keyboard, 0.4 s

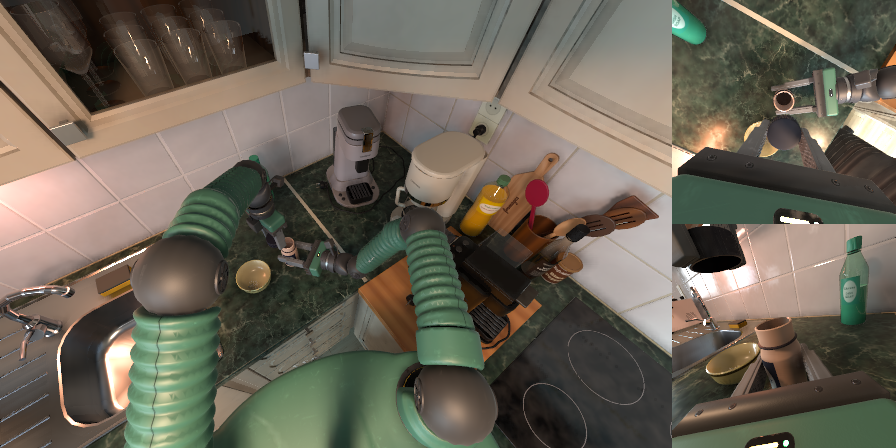R -172 818 468, -93 18 32, 33 0 95, 52. L -179 675 427, 3 100 4, 75 0 -67, 50. Base. Camera 878, 0 81 58, 100 0 0

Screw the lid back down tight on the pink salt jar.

R> s1 x10 L> d10 f46 w17 i4 l2 x9
